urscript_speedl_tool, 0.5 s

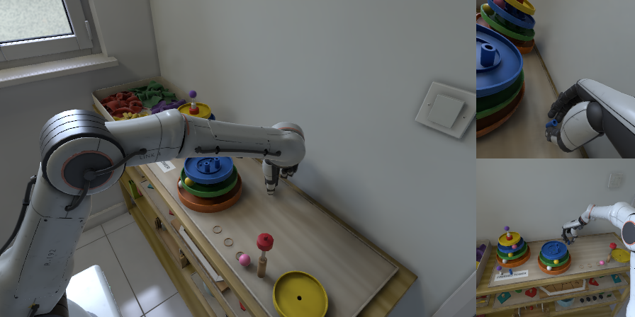R 120 620 667, 1 100 1, 17 -1 99, 20, tips 22 46 176, 34 87 178, 9 88 178, -14 57 94, -31 55 84. Base. Camera 663, 1 61 79, 100 -2 0

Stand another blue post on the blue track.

speedl(in_tool([0.000, 0.000, 0.000, 0.00, 0.00, 0.00]), a=5)
rq_move(255)
set_thumb([0.000, 0.015, 0.002])
set_index([0.000, -0.019, 0.002])
set_middle([0.000, -0.023, 0.000])
set_ring([0.000, 0.000, 0.000])
set_little([0.000, 0.000, 0.000])
set_base([0.000, 0.000, 0.000])
